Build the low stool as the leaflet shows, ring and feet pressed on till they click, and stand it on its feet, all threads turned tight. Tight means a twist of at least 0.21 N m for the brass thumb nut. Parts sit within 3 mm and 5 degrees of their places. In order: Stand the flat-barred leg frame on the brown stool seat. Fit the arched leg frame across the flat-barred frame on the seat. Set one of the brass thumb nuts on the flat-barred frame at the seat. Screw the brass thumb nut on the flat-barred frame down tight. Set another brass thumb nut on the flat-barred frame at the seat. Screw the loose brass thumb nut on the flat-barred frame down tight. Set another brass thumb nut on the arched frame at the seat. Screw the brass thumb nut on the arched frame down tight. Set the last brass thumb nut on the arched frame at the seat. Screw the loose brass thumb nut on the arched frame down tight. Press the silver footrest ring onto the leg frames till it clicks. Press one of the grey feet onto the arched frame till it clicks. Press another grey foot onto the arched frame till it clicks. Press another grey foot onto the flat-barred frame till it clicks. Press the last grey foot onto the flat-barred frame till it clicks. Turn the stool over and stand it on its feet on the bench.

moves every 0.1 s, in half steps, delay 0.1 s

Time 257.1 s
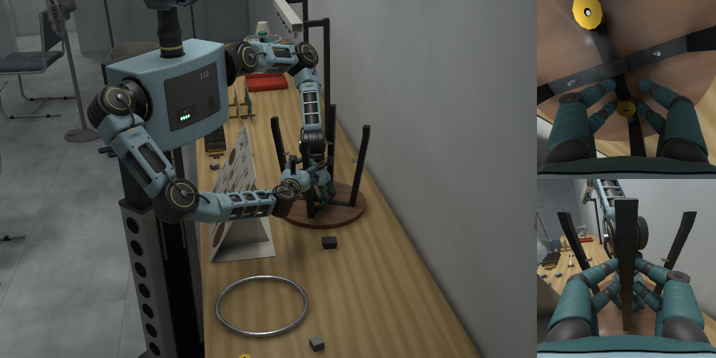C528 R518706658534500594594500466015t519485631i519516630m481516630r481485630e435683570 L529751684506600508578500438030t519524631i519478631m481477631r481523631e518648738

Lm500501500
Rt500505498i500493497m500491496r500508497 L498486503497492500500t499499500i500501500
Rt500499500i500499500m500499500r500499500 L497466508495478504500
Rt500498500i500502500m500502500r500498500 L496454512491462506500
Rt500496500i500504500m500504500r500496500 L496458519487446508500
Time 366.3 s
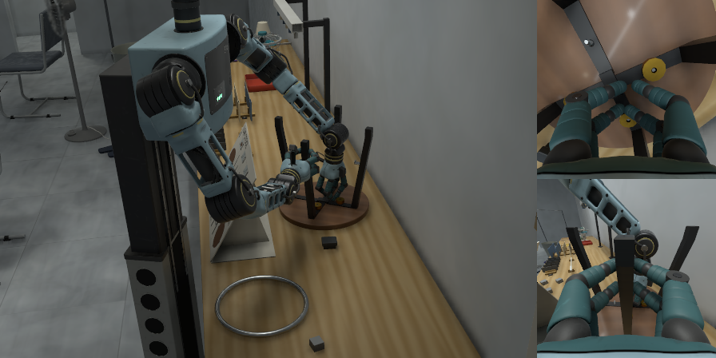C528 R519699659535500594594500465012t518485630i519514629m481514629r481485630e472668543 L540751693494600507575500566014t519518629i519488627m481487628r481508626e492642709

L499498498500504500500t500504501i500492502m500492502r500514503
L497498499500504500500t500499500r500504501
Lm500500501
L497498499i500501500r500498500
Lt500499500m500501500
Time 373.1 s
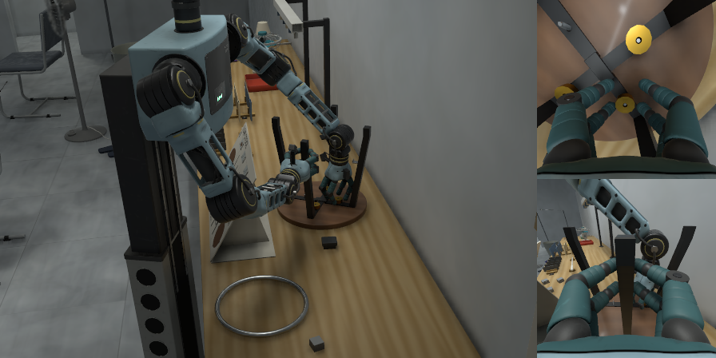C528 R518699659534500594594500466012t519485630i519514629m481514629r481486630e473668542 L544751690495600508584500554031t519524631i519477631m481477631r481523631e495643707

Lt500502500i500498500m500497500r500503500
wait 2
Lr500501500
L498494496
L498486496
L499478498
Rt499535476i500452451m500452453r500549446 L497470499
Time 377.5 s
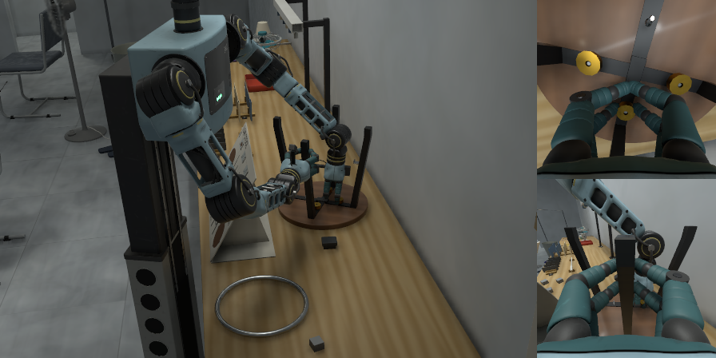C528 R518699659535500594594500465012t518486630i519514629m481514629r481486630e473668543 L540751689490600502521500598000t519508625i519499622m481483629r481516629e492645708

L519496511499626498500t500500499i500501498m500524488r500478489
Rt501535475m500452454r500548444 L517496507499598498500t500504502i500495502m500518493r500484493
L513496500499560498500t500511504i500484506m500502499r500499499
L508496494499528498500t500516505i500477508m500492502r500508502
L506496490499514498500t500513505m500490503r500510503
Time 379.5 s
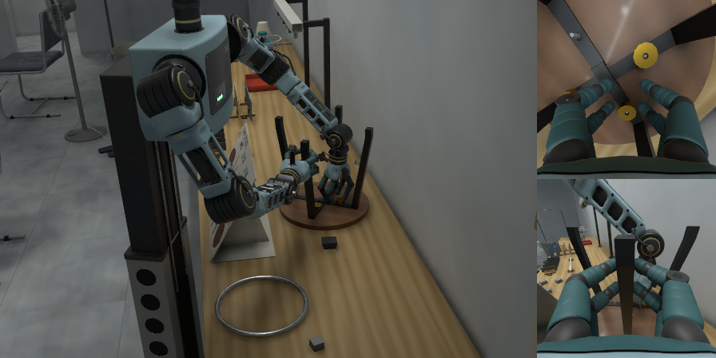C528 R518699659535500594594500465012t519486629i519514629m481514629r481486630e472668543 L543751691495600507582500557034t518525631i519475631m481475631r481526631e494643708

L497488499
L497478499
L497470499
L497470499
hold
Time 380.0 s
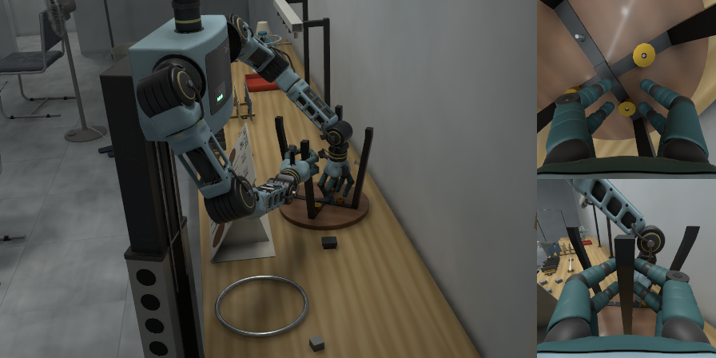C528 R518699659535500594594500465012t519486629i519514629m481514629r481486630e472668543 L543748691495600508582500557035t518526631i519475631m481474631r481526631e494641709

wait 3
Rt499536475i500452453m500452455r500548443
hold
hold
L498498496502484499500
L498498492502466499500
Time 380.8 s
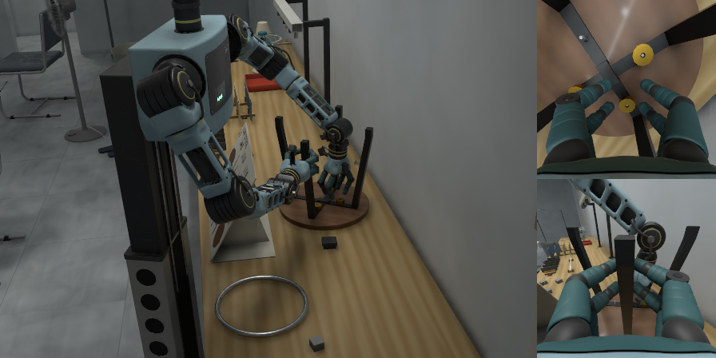C528 R518699659535500594594500465012t518486630i519514629m481514629r481486630e472668543 L543746691495600507582500557035t518526631i519475631m481474631r481526631e494640710

L498500487500446500500
L497500486500434500500
L497504486500432500500
L497506486500436500500
L497512490500456500500
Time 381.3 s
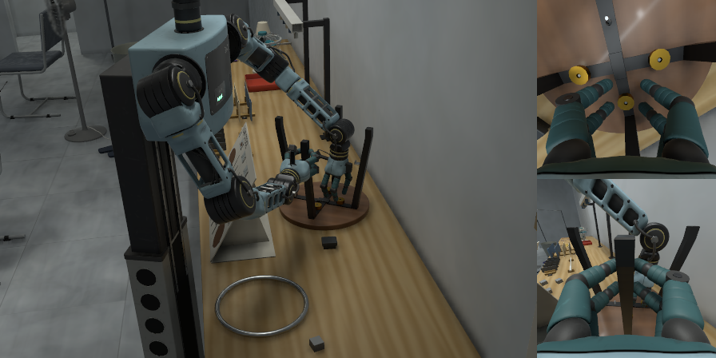C528 R518699659535500594594500465012t518486630i519514629m481514629r481486630e472668543 L543746689492600505555500583035t518526631i519475631m481474631r481526631e493641709

L497518495
L496520497
L497520499
hold
L497506499
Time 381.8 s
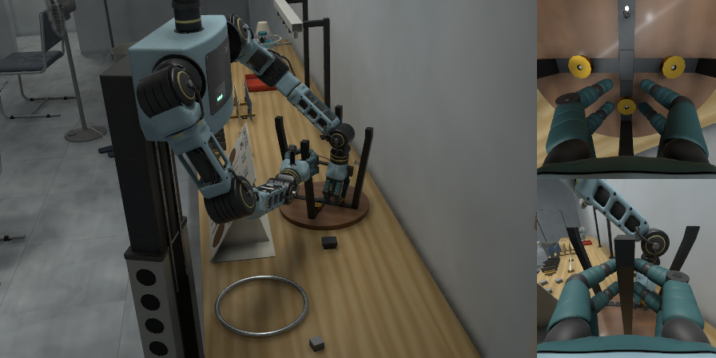C528 R518699659535500594594500465012t518486630i519514629m481514629r481486630e472668543 L543750688491600504542500591035t518526631i519475631m481474631r481526631e494644707

hold
hold
hold
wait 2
L496500493500456500500t500496499i500504499m500504499r500496499
L497500488500414500500t500488497i500516496m500516496r500484496
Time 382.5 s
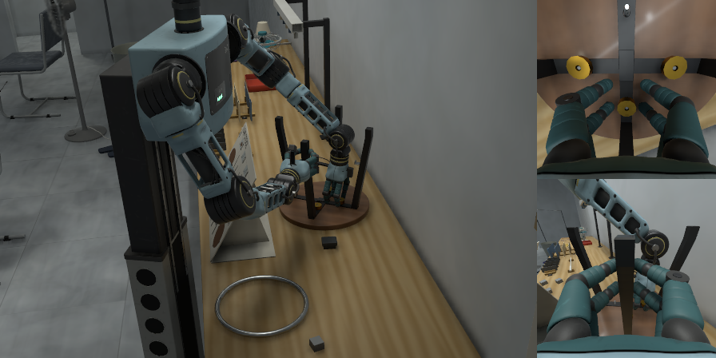C528 R518699659535500594594500465012t518486630i519514629m481514629r481486630e472668543 L543751688491600504542500591035t518525631i519475631m481474631r481526631e494645707

L496500482500380500500t500495499i500507499m500507499r500493499e496506497
L497500484500374500500t500489496i500517494m500517494r500483494
L497498486500406500500t500506501i500493502m500496501r500503501
Rt500536474i500452454m500452456r500548442 L498498492500446500500t500499501i500500502m500496501
Lr500503501
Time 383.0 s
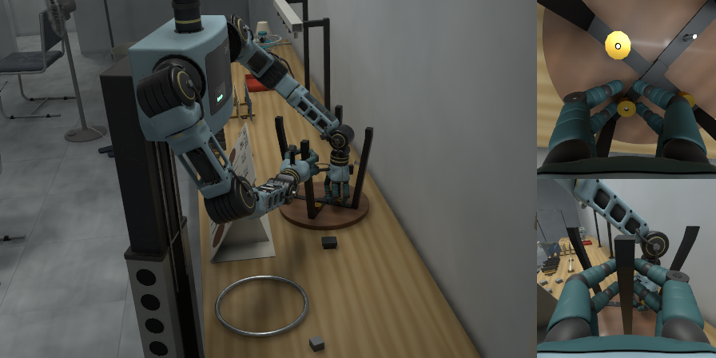C528 R518699659535500594594500465012t518486630i519514629m481514629r481486630e472668542 L542751685491600498473500596016t518517629i519486628m481480630r481520630e493646706

Lt500493501i500501502
Lt500497501i500503501
Lt500496500i500504500
Lt500496498i500508497m500508498r500492498
Lt500482491i500527485m500529487r500471487
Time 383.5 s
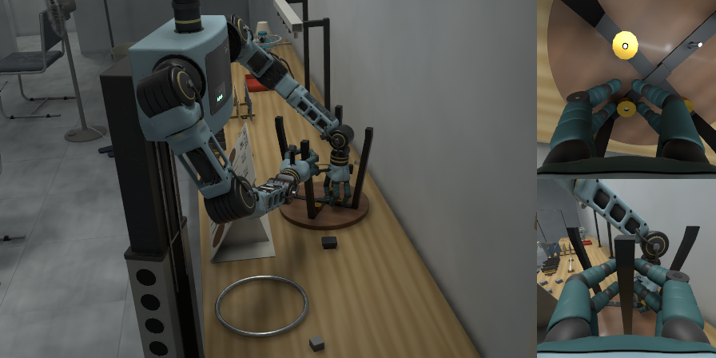C528 R518699659535500594594500465012t518486629i519514629m481514629r481486630e472668542 L542751685491600497468500595010t518513631i519487631m481478631r481522631e493646706

Lt500499501i500501501m500509501r500491501
Lt500493497i500513494m500518493r500482493
Lt500497499i500505498m500512496r500488496
Lt500494497i500510495m500516493r500484493
Lt500499499i500503498m500509496r500491496
Lt500503501i500496501m500502499r500498499
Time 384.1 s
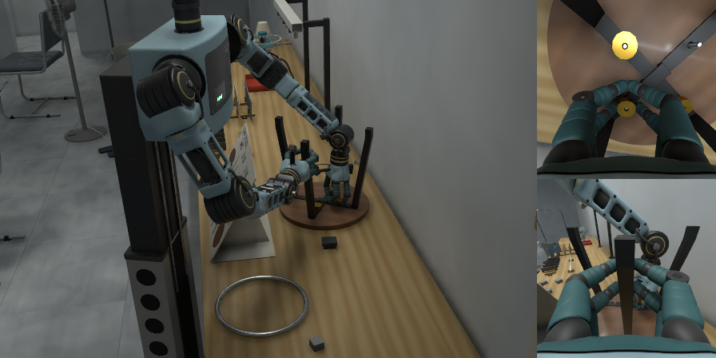C528 R518699659535500594594500465012t518486629i519514629m481514629r481486630e472668543 L542751685491600497468500595000t518508629i519496628m481481631r481519631e493646706

Lt500504501
Lt500502501
Lt500487494i500518490m500524489r500475489
Lt500473482i500537470m500543470r500456470
Lt500466472i500543452m500552451r500448450
Lt500472478i500537462m500548460r500452459
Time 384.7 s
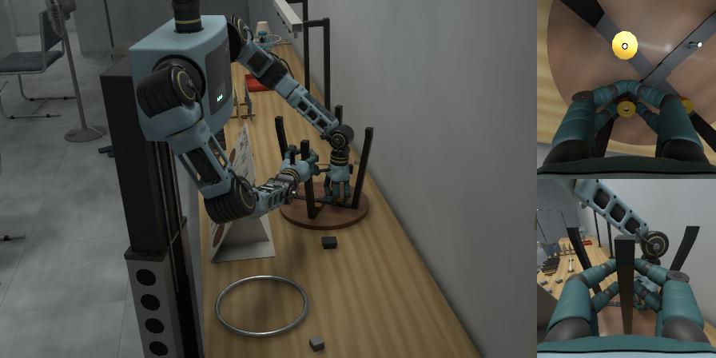C528 R518699659535500594594500465012t518486629i519514629m481514629r481486630e472668542 L542751685491600497468500595000t518507628i519496627m481482630r481518630e493646706

Lt500478484i500532471m500543469r500457468
Lt500484489i500526479m500537477r500463477
Lt500489493i500518486m500530484r500470484
Lt500495496i500510492m500522490r500478490
Lt500501499i500501498m500513495r500487495
Lt500507502i500491503m500503499r500497499
Lt500508503i500490504m500501500r500498500
Lt500506503
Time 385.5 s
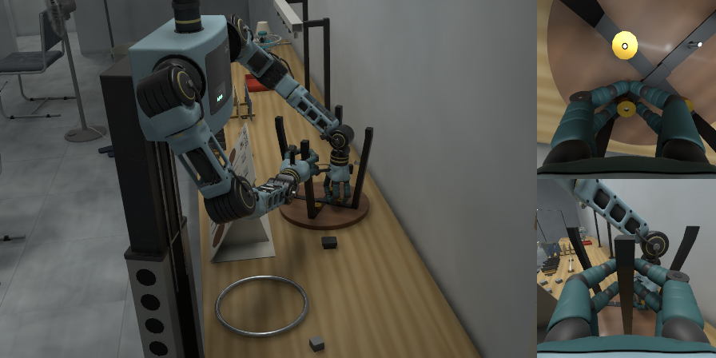C528 R518699659535500594594500465012t518486629i519514629m481514629r481486630e472668542 L542751685491600497468500595001t518511628i519494627m481481630r481519630e493646706

Rt501536474i500452455m500452457r500548441 Lt500486494i500518489m500526488r500473488
Lt501469480i500539466m500545467r500454466
Lt501464471i500544451m500552450r500448449
Lt500473478i500535462m500550455r500450454
Lt500478483i500530472m500546464r500454463
Lt500483488i500524480m500541472r500459472
Lt500488492i500517487m500534480r500465479
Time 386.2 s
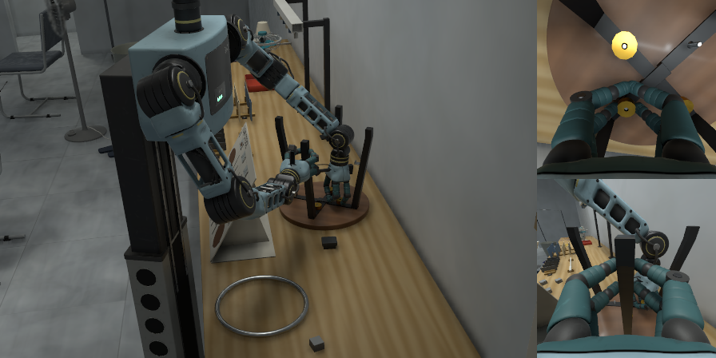C528 R518699659535500593593500465012t519486629i519514629m481514629r481486630e472668542 L542751685491600497468500595000t519508626i519498623m481482630r481518630e493646706

Lt500493496i500510493m500527487r500473486
Lt500499499i500502498m500518492r500481492
Lt500505503i500493503m500509497r500491497
Lt500510505i500486506m500501500r500498500
hold
Lt500489494i500514492m500526488r500474488
Lt500469479i500538467m500545467r500454466
Lt500463470i500545451m500552450r500448449
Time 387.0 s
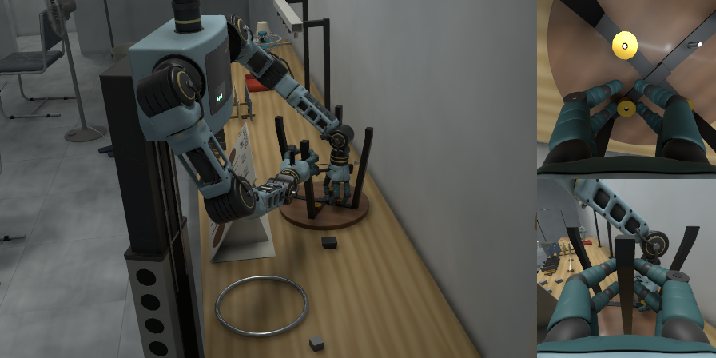C528 R518699659535500593593500465012t519486629i519514629m481514629r481486630e472668543 L542751685491600497468500595010t519515630i519489627m481481630r481519631e493646706

Lt500474479i500534464m500550454r500450453
Lt500479485i500527475m500546464r500454463
Lt500484489i500521483m500541472r500459471
Lt500489493i500515489m500534479r500465479
Lt500495497i500508495m500527486r500473486
Lt500500501i500499500m500518492r500481492
Lt500506503i500491504m500509497r500491497
Lt500510505i500485507m500501500r500498500
L497498499500502500500
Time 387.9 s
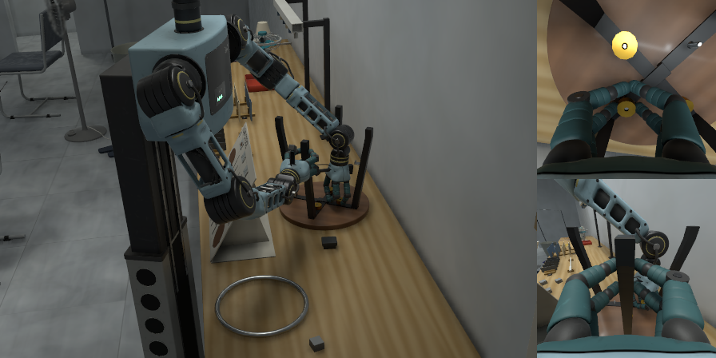C528 R518699659535500593593500465012t519486629i519514629m481514629r481486630e472668542 L542751685491600497468500595000t519510627i519496623m481481630r481519630e493646706

L496498502500512500500t500488494i500515492m500526488r500474487
Rt499536474m500452458r500547440 L497498504500526500500t500469479i500539468m500545467r500454466
L497498504500536500500t499463470i500545451m500552450r500448449
L498498505500540500500t499474479i500533465m500550454r500450454
L497498504502530499500t500479485i500527475m500546463r500454463
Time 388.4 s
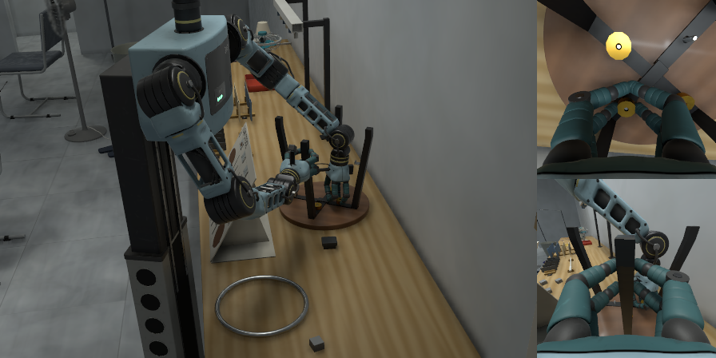C528 R518699659535500594594500465012t519486629i519514629m481514629r481486629e472668542 L542751685490600498476500597000t519507625i519498622m481482630r481518630e493646706

Lt501484490i500520484m500540472r500459472
Lt501489494i500514490m500534480r500466479
Lt500495498i500507496m500527487r500473487
L497498499500502500500t500501501i500499501m500518492r500482492
Lt500506504i500491505m500509497r500491497
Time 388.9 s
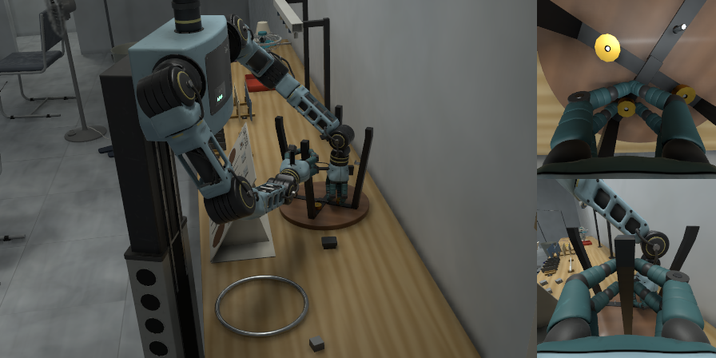C528 R518699659536500593593501464012t518486629i519514629m481514629r481486629e472668543 L542751686490600500491499600000t519508626i519498621m481482630r481518630e493646706

Lt500510505i500485507m500501500r500499500
Li500487506
L498498501500510500500t500487493i500517490m500528486r500472486
L496498502499524498500t500468478i500540466m500546465r500453464
L497498504497528499500t500463470i500545452m500551450r500448450
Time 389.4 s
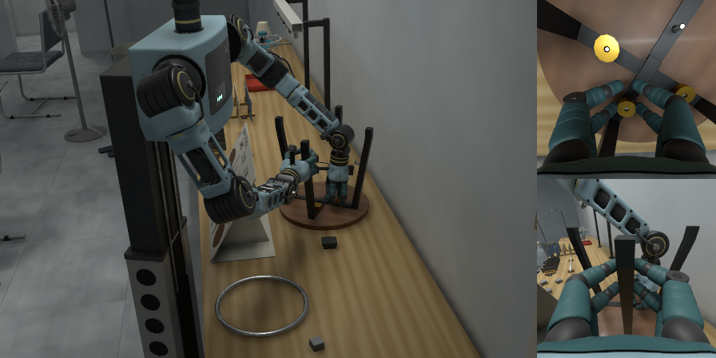C528 R518699659536500593593501464012t518486629i519514629m481514629r481486629e472668543 L542751686490600500494500600000t519509627i519495624m481482630r481518630e493646706

L498498501500522500500t499475480i500532467m500549456r500450455
L497498499500512500500t499480485i500526477m500545464r500455464
Lt499485490i500519485m500540473r500460472
Lt500490494i500513491m500534481r500466480
Lt500495498i500506497m500526487r500474487
Lt500501501i500498502m500517493r500482493
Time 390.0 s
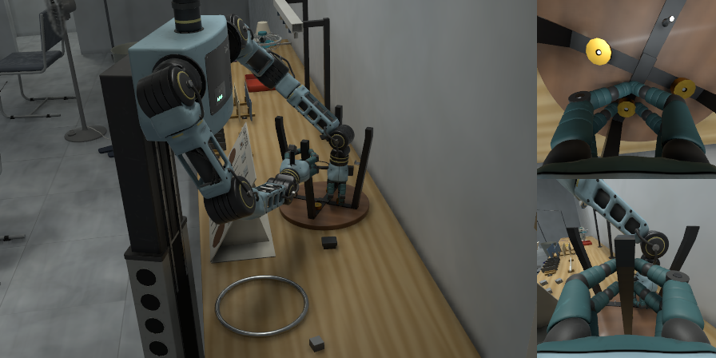C528 R518699659536500593593501464012t518486629i519514629m481514629r481486629e472668542 L542751686490600500504500600000t518509626i519499621m481482630r481518630e493645706

Lt500503502i500494503m500513495r500486495
L497496499t500507503i500489505m500508497r500491497
L499496498500504500500t500515505i500480507m500501500r500499500
Lt500517504i500477507m500496501r500504501
Lt500512502m500495501
Lt500505500i500491502m500495501r500503500
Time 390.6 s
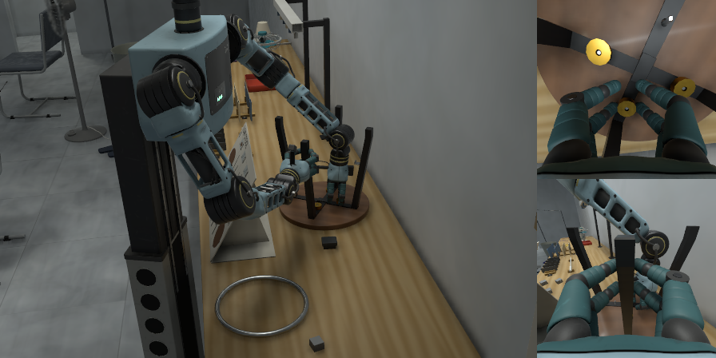C528 R518699659536500593593501464012t518486629i519514629m481514629r481486629e472668542 L542751686490600501506500600025t518523631i519482628m481480630r481521631e494645707

Lt501500500i500498501m500497501
Lt500498500m500499500
Li500502501
Lt500498500
Rt501535475i500453459m500453461r500547443 Li500502500
Rt500519490i500472485m500473486r500532478 L495484503498510496500r500499500
Rt500499500i500501500m500501500r500499500 L490462507498526492500t500499500
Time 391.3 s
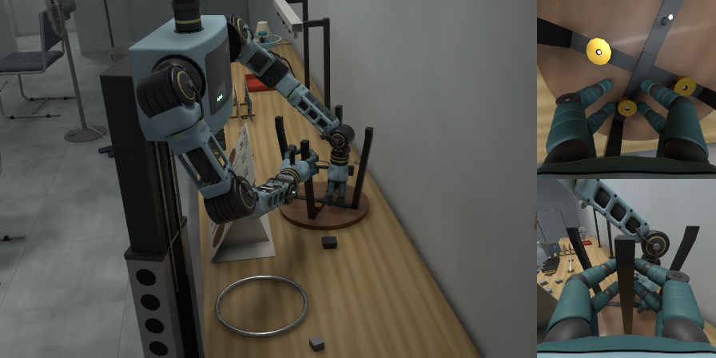C528 R518699659536500593593501464012t518486629i519514629m481515629r481486629e472668543 L542751686490600500506500600034t519525631i519475631m481477631r481524631e494645707

Rt499498500i500502500m500502500r500498500 L486454513497546488500i500501500
Ri500501500m500501500 L484460517497562484500t500501500i500499500m500498500r500502500
Rt500499500i500501500m500501500r500499500 L469474522496556487500t500506500i500494500m500493500r500508500
L447480528497538490500
R492500484t500488501i500511501m500511501r500488501 L445486525
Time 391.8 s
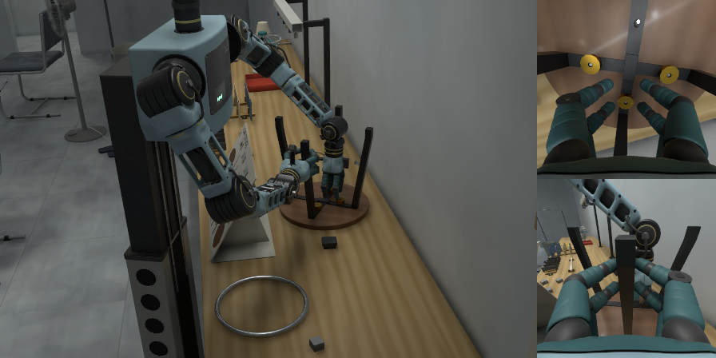C528 R518699659535500594594500465018t518483630i519518630m481518630r481483630e472668542 L540744689498600500534500594035t519526631i519474631m481475631r481525631e490638714

R483500461t500488501i500514501m500515501r500488501 L459490516
R475500441m500512501r500489501 Lr500501500
R472498429i500506500m500505500
R477498440t500498500i500501500m500501500
R485498461
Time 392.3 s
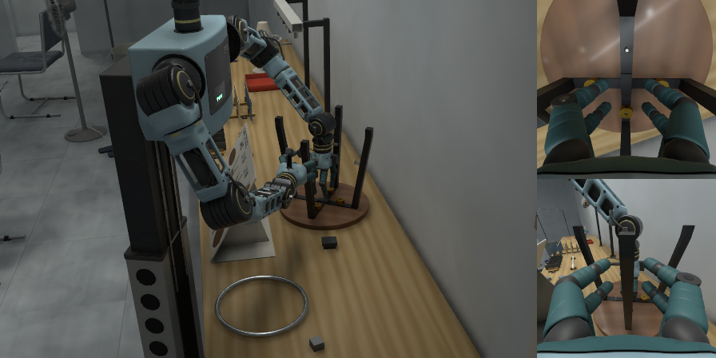C528 R515699652535500594594500465043t518471631i519530631m481530631r481472631e470669535 L533743692500600500542500591044t519530631i519470631m481470631r481531631e487632718

Rr500499500
hold
hold
hold
L499498498
